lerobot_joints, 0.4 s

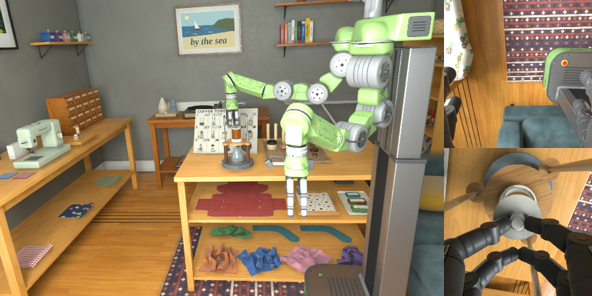R joints 20 38 43 24 130 134 3, 614 -398 239, 0 0 -100, -30 95 0, 11, tips 19 -14 146, 18 13 146, -18 6 143, -18 -6 143. L joints 48 -24 83 59 73 -163 115, 325 476 218, 1 0 -100, 0 -100 0, 126, tips 18 74 147, 18 -74 147, -18 -74 147, -18 74 147. Torso joints 757. Base. Camera 394 1386 685, 15 -94 -31, -99 -14 -5
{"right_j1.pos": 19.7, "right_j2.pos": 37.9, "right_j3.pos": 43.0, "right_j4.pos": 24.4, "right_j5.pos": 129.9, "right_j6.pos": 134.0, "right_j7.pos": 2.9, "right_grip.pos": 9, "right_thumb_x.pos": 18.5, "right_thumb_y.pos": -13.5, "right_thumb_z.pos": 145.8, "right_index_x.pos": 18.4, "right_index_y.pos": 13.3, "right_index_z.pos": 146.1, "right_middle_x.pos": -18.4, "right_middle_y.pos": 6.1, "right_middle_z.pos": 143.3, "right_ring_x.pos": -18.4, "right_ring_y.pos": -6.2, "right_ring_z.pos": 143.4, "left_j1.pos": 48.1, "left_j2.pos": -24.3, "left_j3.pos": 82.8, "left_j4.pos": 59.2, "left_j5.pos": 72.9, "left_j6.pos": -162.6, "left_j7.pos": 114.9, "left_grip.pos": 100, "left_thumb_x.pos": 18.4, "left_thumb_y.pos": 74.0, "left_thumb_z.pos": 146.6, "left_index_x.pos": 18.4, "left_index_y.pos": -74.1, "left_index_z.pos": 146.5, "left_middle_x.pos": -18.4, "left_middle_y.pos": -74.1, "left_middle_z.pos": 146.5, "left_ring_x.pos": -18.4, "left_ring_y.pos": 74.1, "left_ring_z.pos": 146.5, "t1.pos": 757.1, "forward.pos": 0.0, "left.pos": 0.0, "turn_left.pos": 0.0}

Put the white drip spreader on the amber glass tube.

{"right_j1.pos": 19.6, "right_j2.pos": 38.0, "right_j3.pos": 42.2, "right_j4.pos": 24.7, "right_j5.pos": 130.4, "right_j6.pos": 133.3, "right_j7.pos": 3.5, "right_grip.pos": 0, "right_thumb_x.pos": 18.5, "right_thumb_y.pos": 1.7, "right_thumb_z.pos": 139.2, "right_index_x.pos": 20.4, "right_index_y.pos": -8.9, "right_index_z.pos": 135.6, "right_middle_x.pos": -18.4, "right_middle_y.pos": -8.6, "right_middle_z.pos": 135.6, "right_ring_x.pos": -18.4, "right_ring_y.pos": 9.0, "right_ring_z.pos": 135.7, "left_j1.pos": 47.9, "left_j2.pos": -24.3, "left_j3.pos": 82.8, "left_j4.pos": 59.1, "left_j5.pos": 72.9, "left_j6.pos": -162.6, "left_j7.pos": 115.0, "left_grip.pos": 100, "left_thumb_x.pos": 18.4, "left_thumb_y.pos": 74.0, "left_thumb_z.pos": 146.6, "left_index_x.pos": 18.4, "left_index_y.pos": -74.1, "left_index_z.pos": 146.5, "left_middle_x.pos": -18.4, "left_middle_y.pos": -74.1, "left_middle_z.pos": 146.5, "left_ring_x.pos": -18.4, "left_ring_y.pos": 74.1, "left_ring_z.pos": 146.5, "t1.pos": 757.0, "forward.pos": 0.0, "left.pos": 0.0, "turn_left.pos": 0.0}
